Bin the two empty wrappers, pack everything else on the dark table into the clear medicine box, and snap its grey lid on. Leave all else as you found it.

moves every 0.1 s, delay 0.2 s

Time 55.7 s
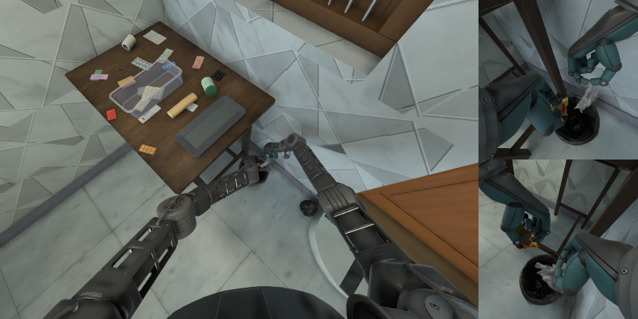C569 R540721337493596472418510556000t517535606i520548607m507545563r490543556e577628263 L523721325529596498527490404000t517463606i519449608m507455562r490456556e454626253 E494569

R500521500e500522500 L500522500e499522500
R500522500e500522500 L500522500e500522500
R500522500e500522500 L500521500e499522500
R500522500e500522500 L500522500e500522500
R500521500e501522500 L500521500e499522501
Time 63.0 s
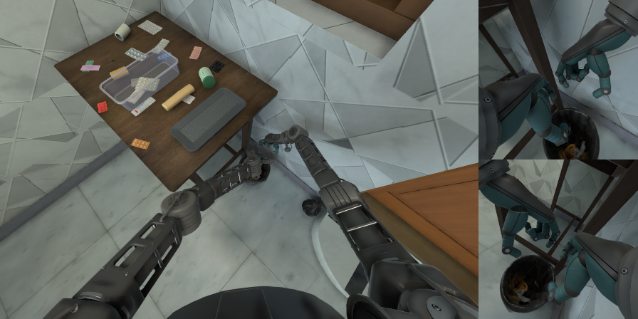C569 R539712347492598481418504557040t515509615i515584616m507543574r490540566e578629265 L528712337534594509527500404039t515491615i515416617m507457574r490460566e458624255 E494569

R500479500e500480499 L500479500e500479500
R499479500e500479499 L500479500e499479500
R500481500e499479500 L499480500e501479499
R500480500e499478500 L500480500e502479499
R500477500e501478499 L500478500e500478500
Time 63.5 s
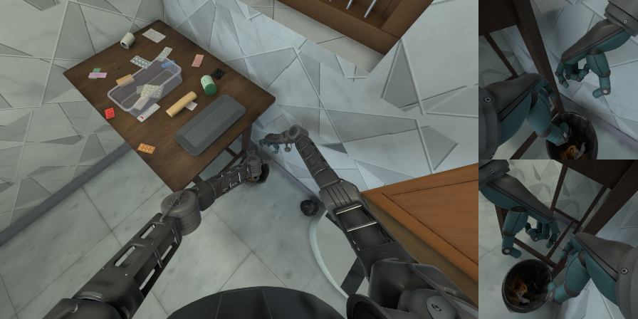C569 R539712347492598481418504557040t515509615i515584616m507543574r490540566e578628265 L528712337534594509527500404039t515491615i515416617m507457574r490460566e458623256 E494569

R500477500e502478499 L500477500e499478500
R501478500e501479499 L500478500e499478500
R500480500e499478500 L500480500e502479499
R499479500e500478500 L500479500e501478500
R499478500e500478500 L500478500e500478500
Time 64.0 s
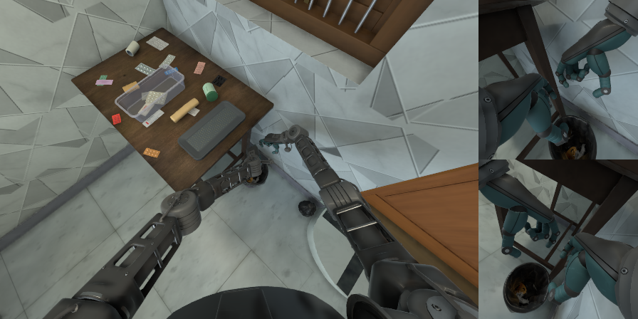C569 R540712347492598481418504557040t515509615i515584616m507543574r490540566e578628264 L528712337534594509527500404039t515491615i515416617m507457574r490460566e458623255 E494569

R500478501e500479499 L500478500e500478500
R500479500e500479499 L500479500e500479500
R500480500e500479500 L500480499e500479500
R501480500e500479499 L500479500e500479500
R500480500e500479500 L500479500e501479499
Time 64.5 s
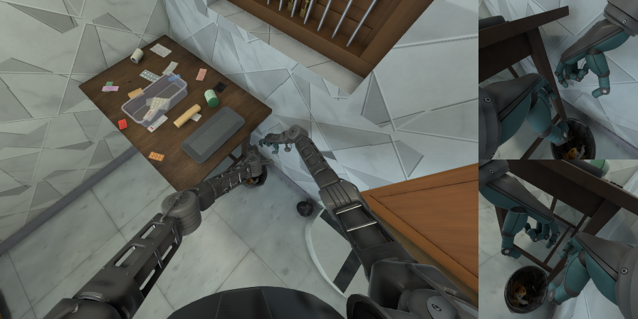C569 R539712347492598481418504557040t515509615i515584616m507543574r490540566e578627265 L528712337534594509527500404039t515491615i515416617m507457574r490460566e458623256 E494569

R500478500e500479499 L500478500e500478500
R500479500e500478500 L500480500e501478499
R500479500e500479499 L500479500e501478500
R500479500e500479499 L500479500e500479499
R500478500e500479499 L500478500e500478500
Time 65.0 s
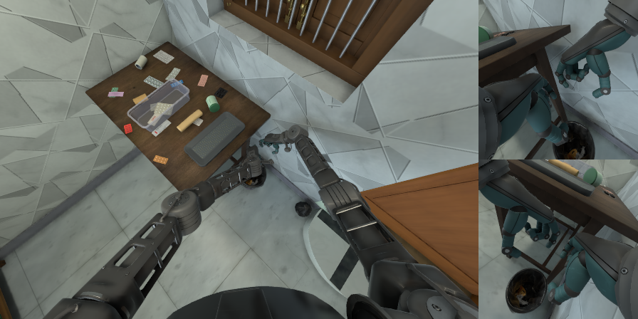C569 R539712347492598481418504557040t515509615i515584616m507543574r490540566e578627265 L528712337534594509527500404039t515491615i515416617m507457574r490460566e458623255 E494569

R500479500e500478500 L500480500e501478499
R500479500e500478500 L500479500e501478500
R501479500e500478500 L500479500e500478500
R500479500e500478500 L500478500e500478500
R500478500e500479499 L500478500e499479500
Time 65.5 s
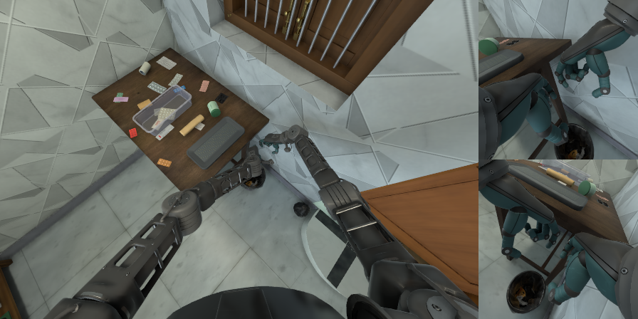C569 R540712347492598481418504557040t515509615i515584616m507543574r490540566e578628265 L528712337534594509527500404039t515491615i515416617m507457574r490460566e458623255 E494569

R500479501e500479500 L500479500e500479499
R500480500e500479500 L499480500e501479499
R499482500e498477501 L500482500e504478499
R500484500e496477502 L500484500e508478498
R500488500e496482502 L500488500e506483498
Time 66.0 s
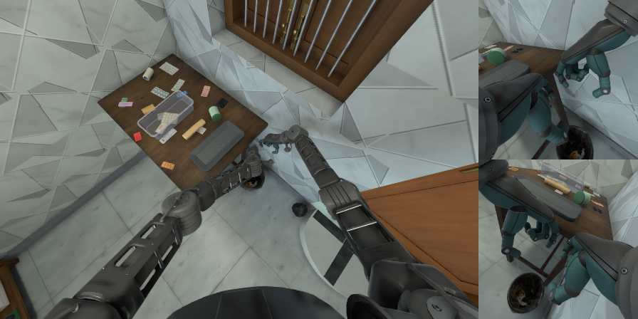C569 R540712347492598482418504557040t515509615i515584616m507543574r490540566e577627265 L528712337534594509527500404039t515491615i515416617m507457574r490460566e459623255 E494569

R500492500e499489500 L500492500e502490499
R500496500e501496499 L500496499e500496500
R500498500
hold
hold
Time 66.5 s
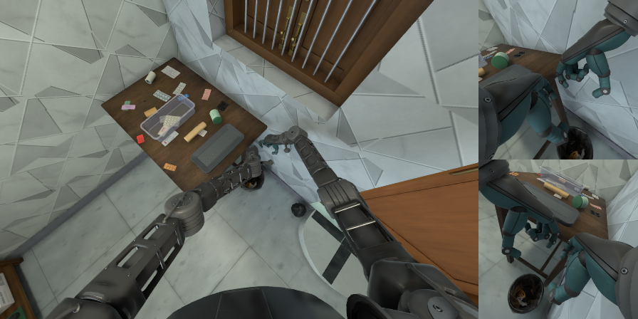C569 R540714347492598481418504557040t515509615i515584616m507543574r490540566e576627266 L528714337534594509527500404039t515491615i515416617m507457574r490460566e460623255 E494569

R500489497501502500500 L500490501
R500478493501503500500 L500478501
R501465486500504500500 L500463501
R499456483500505500500 L500455500e467493513
R499448478500507500500 L495448498e461490513
R499443472500508500500 L486444493e454489511
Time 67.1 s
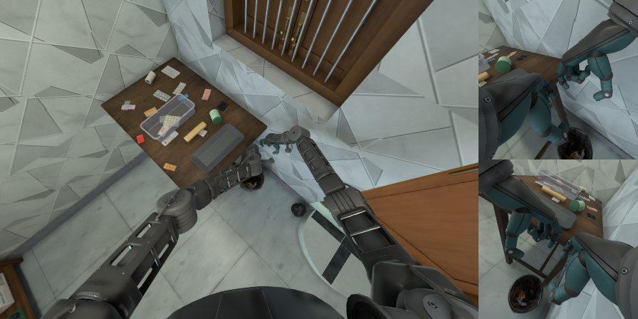C569 R539704344491598482420504560040t515509615i515584616m507543574r490540566e588632255 L528704337534594509527500404039t515491615i515416617m507457574r490460566e450622258 E494569

R498445462501512501500 L472448485500503501500e443490506
R497453451501517501500 L458459478500508502500e433489501
R497466441501520502500 L447474472500512503500e428488493
R497478435501522502500 L442484468499513504500e429485486
R497487442501519501500e513503439 L441490468499513504500e433483481
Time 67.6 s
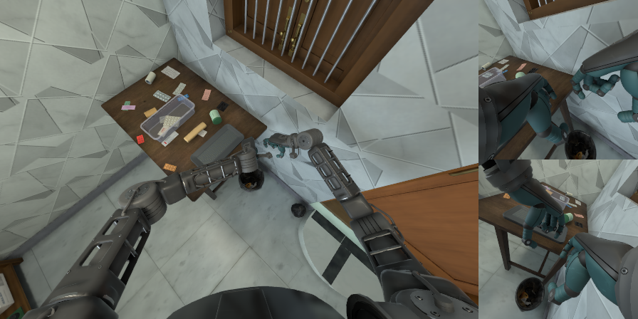C569 R539679325487598486435502576040t515509615i515584616m507543574r490540566e607634233 L515680330532594508520501402039t515491615i515416617m507457574r490460566e421617260 E494569

R498493456500515501500 L441494468499513504500e436481476
R498496475500509501500 L439497468499512503500e439479471
R499498489 L440496469500511503500e443475468
L441497468500511503500e447472464
L441496468500512504500
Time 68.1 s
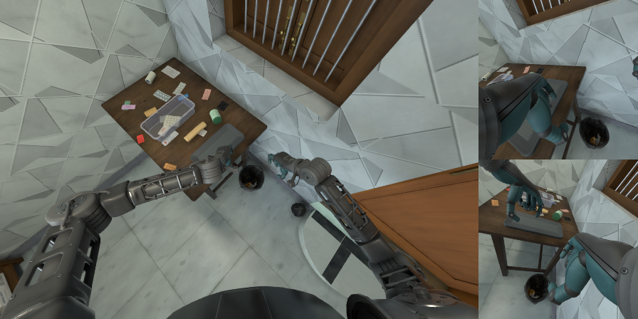C569 R538673303482598492457500590040t515509615i515584616m507543574r490540566e610635212 L482675313527596501497502400039t515491615i515416617m507457574r490460566e389607248 E494569

L441496469499512504500
L443496470499511503500
L451497474499509502500
L464498480500507502500
L479498489500504501500
